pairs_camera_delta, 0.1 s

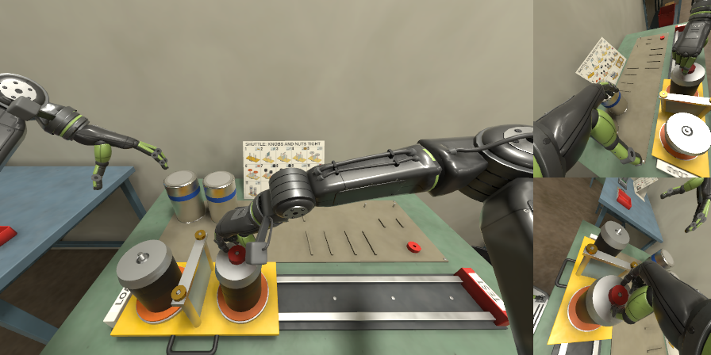R -69 172 408, -2 83 56, -94 -20 27, 28, tips 15 17 124, 14 76 125, 7 45 70, -10 42 62, -21 41 55. L -331 -2 446, 15 91 39, -77 36 -53, 96, tips 15 24 116, 21 -118 116, 4 -119 118, -13 -119 114, -28 -116 94. Base. Head 0 34. Camera 622, 0 -82 -57

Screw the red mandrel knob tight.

R: position x=+0 y=+1 z=+1 rotation rx=+0.0 ry=+0.1 rz=+0.0 grip=-6 thumb thumb_x=-20 thumb_y=+6 thumb_z=+0 index index_x=+19 index_y=-6 index_z=+0 middle middle_x=+0 middle_y=+0 middle_z=-1 ring ring_x=+0 ring_y=+0 ring_z=-1 little little_x=+0 little_y=+0 little_z=+0 | L: position x=+0 y=+0 z=+1 thumb thumb_x=+0 thumb_y=-1 thumb_z=+0 middle middle_x=+0 middle_y=-1 middle_z=-1 ring ring_x=+0 ring_y=+0 ring_z=+0 little little_x=+0 little_y=+0 little_z=+0 | base forward=+0 left=+0 turn_left=+0.0 | head pan=+0.1 tilt=+0.0
